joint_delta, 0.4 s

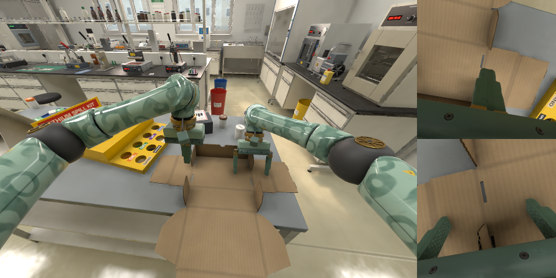R joints 95 9 -98 47 155 -130 -97, 539 -119 868, -48 -2 -88, -4 100 0, 110. L joints 93 27 -73 96 142 -135 -60, 487 111 968, -12 -1 -99, -1 100 -1, 0. Torso joints 258. Base. Head 6 39. Camera 181 9 1304, 77 8 -63, 11 -99 0

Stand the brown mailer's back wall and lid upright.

R487481492467500488491501 L525554456676571571605500 T499 B500500500 E499500
